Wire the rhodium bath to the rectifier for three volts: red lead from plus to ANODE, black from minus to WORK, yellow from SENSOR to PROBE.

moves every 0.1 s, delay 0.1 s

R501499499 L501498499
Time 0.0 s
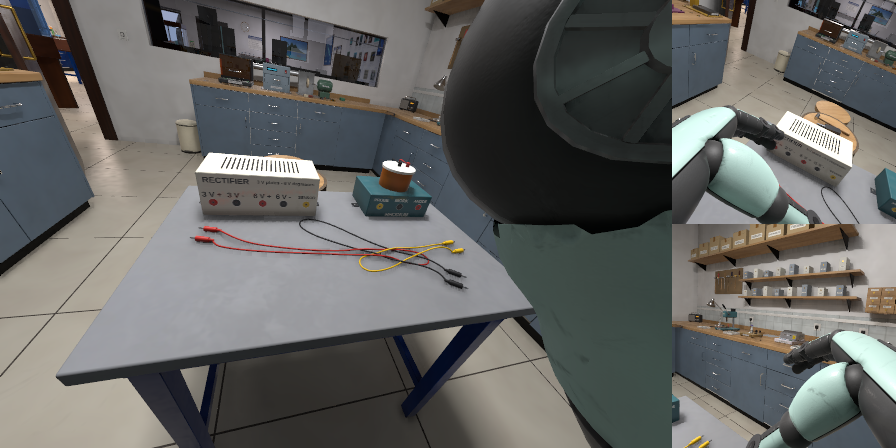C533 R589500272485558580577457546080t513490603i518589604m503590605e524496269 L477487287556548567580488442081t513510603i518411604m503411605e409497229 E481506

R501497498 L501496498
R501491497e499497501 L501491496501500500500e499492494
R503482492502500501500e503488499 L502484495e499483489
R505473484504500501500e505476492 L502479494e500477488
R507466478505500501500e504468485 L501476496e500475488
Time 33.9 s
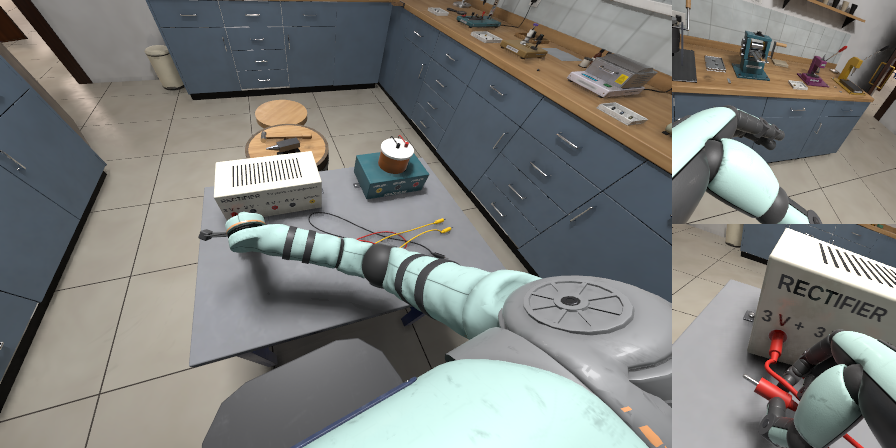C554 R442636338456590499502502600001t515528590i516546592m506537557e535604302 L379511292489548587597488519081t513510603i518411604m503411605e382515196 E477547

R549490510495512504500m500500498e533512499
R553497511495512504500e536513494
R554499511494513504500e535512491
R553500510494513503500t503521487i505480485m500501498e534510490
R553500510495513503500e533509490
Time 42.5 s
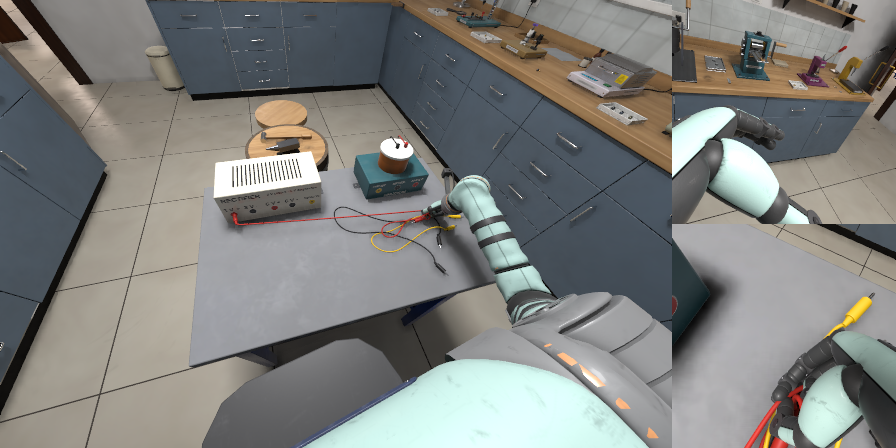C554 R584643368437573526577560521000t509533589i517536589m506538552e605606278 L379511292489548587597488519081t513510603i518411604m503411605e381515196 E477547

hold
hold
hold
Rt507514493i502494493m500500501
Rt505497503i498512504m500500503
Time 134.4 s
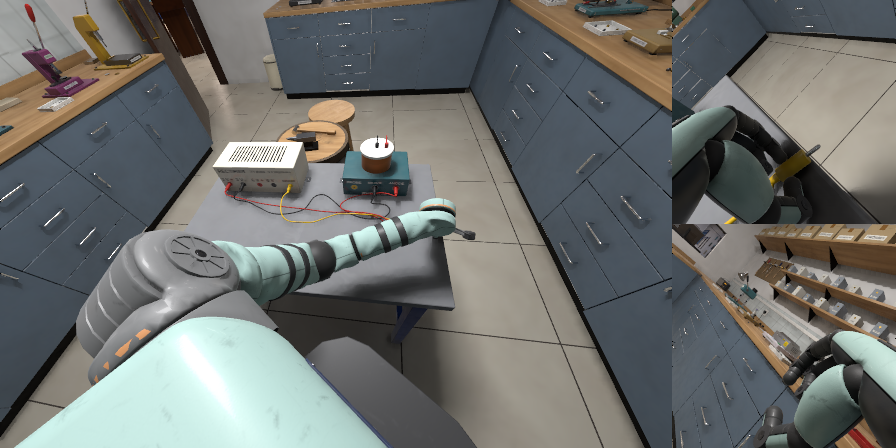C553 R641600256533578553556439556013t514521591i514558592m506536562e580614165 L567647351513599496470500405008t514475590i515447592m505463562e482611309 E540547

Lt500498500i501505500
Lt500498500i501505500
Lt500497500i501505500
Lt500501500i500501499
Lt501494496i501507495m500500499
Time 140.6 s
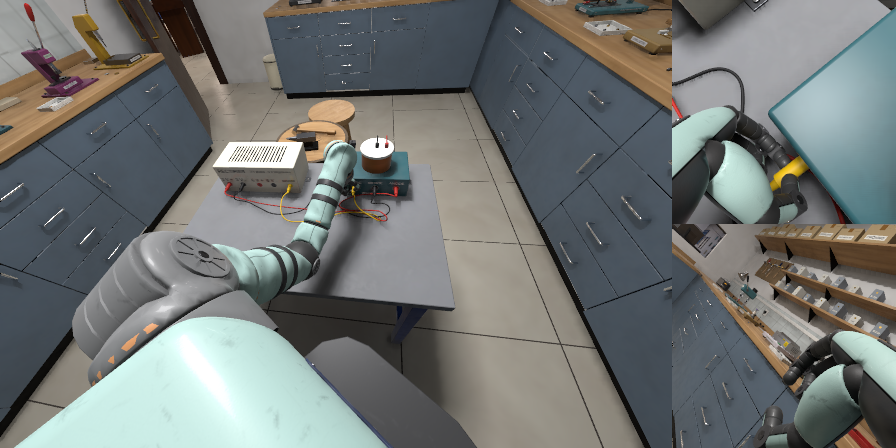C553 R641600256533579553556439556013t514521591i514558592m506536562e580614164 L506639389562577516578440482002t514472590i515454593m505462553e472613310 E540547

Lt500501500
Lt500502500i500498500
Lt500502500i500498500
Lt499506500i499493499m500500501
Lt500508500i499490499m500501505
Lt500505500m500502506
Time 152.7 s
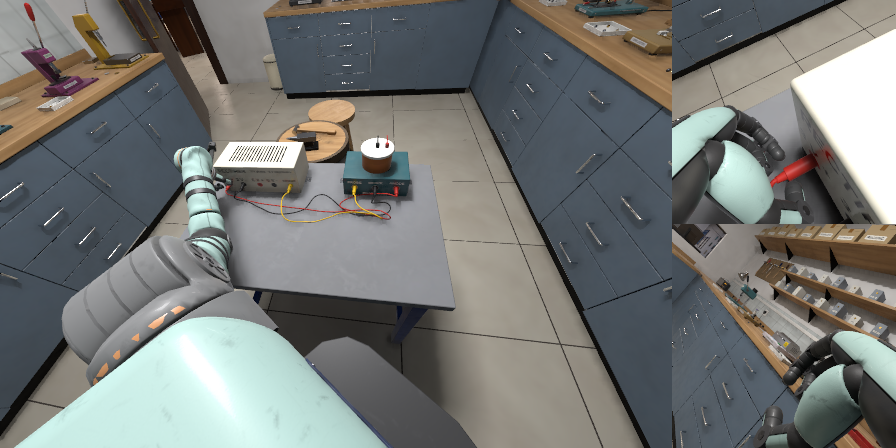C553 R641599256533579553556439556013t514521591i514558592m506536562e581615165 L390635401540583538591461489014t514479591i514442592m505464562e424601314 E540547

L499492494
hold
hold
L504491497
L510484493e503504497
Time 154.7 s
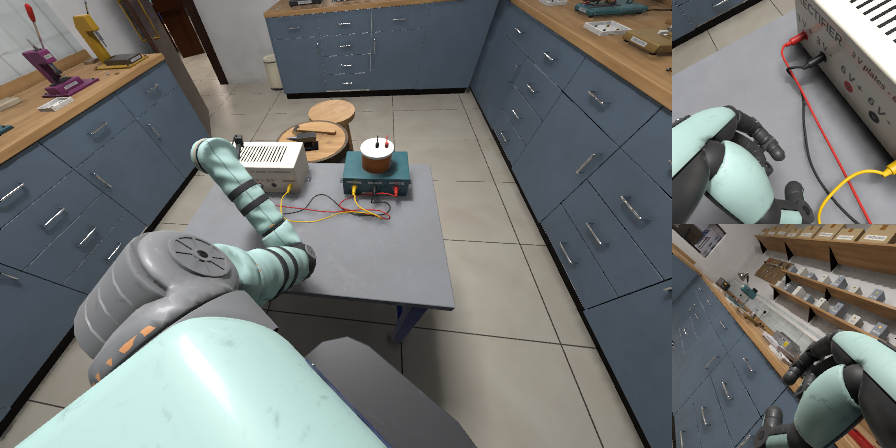C553 R641600256533578553556439556013t514521591i514558592m506536562e580615165 L433616371551581530586450489014t514479591i514442592m505464562e470613310 E540547

hold
hold
hold
hold
hold
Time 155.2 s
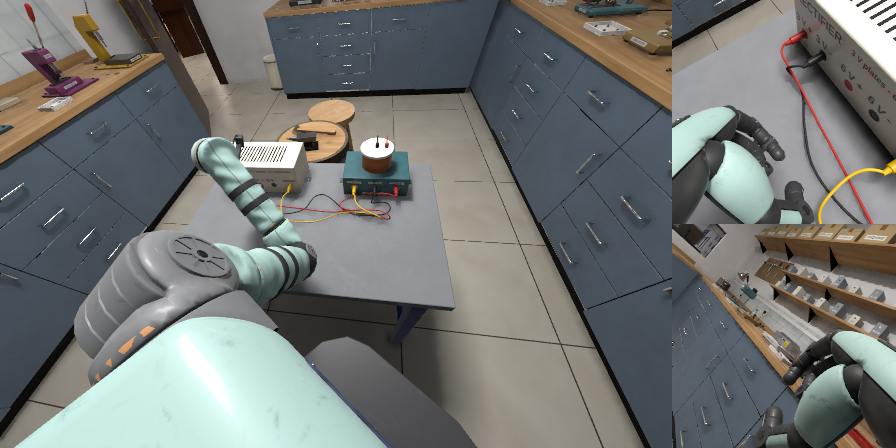C553 R641599256533579553556439556013t514521591i514558592m506536562e580614165 L433616371551581530586450489014t514479591i514442592m505464562e470613310 E540547

hold
hold
hold
hold
hold
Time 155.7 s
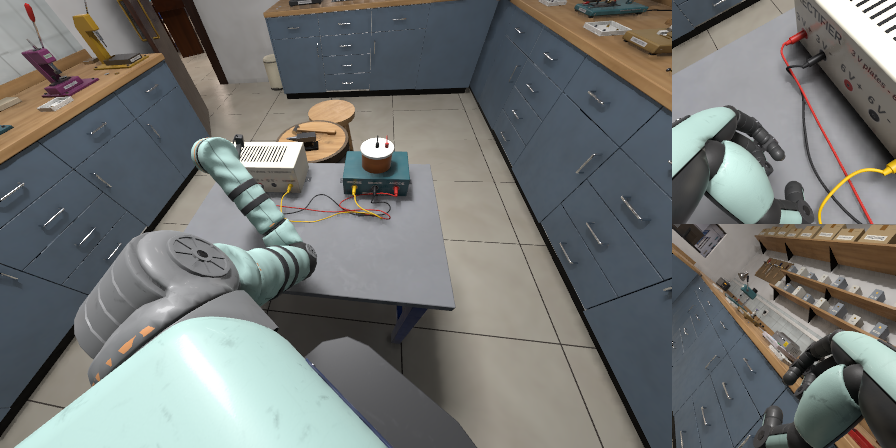C553 R641599256533578553556439556013t514521591i514558592m506536562e580614165 L433616371551581530586450489014t514479591i514442592m505464562e470613310 E540547

done
